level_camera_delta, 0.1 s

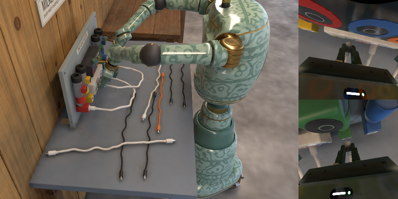R -213 902 1405, -41 91 3, 8 0 100, 17. L -229 902 1217, -41 91 4, 8 -1 100, 17. Base. Camera 983, 1 64 77, 100 -1 0

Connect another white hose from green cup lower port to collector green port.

R496500500500500501483 L492500501500500501483 B500500500
